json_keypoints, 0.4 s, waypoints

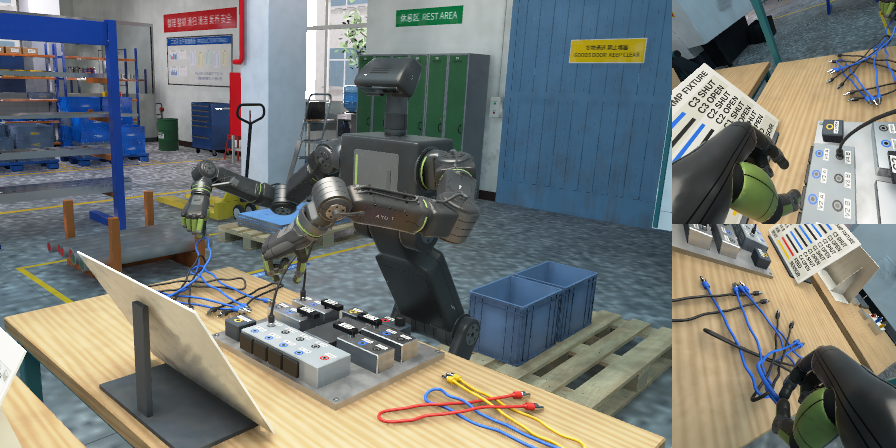R 353 -484 123, 1 0 -100, 74 67 1, 0, tips 17 38 107, 19 52 109, 7 45 62, -10 43 56, -22 42 51. L 578 190 218, -24 -17 -96, -58 82 0, 15, tips 15 -26 124, 15 -68 125, 6 -43 74, -10 -40 66, -21 -39 60. Base. Camera 1358 1113 612, -69 -69 -23, -71 70 3
{"right": {"points": [351.7, -484.0, 243.5, 345.1, -490.6, 123.4, 359.9, -477.2, 123.5], "thumb": [17.3, 38.3, 107.4], "index": [19.3, 51.6, 109.1], "middle": [6.8, 45.5, 62.3], "ring": [-10.4, 42.5, 56.1], "little": [-21.9, 42.0, 51.2]}, "left": {"points": [607.0, 210.3, 333.1, 567.8, 204.2, 218.5, 587.9, 175.7, 218.4], "thumb": [14.9, -25.7, 124.3], "index": [15.1, -67.7, 125.3], "middle": [6.4, -43.3, 74.0], "ring": [-9.6, -40.2, 66.4], "little": [-21.0, -38.7, 59.8]}, "base": [0.0, 0.0, 0.000]}

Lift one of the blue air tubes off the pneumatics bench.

{"right": {"points": [372.2, -450.9, 325.2, 381.5, -455.3, 205.2, 395.0, -440.4, 207.4], "thumb": [19.1, 49.3, 101.2], "index": [21.1, 40.7, 101.8], "middle": [6.8, 45.5, 62.2], "ring": [-10.6, 42.9, 55.9], "little": [-21.5, 41.9, 51.2]}, "left": {"points": [607.0, 209.9, 333.1, 568.0, 203.5, 218.5, 587.9, 175.3, 218.5], "thumb": [14.8, -25.8, 124.3], "index": [14.9, -67.5, 125.2], "middle": [6.3, -43.2, 74.0], "little": [-20.8, -38.6, 59.8]}, "base": [0.8, -0.8, 0.000]}
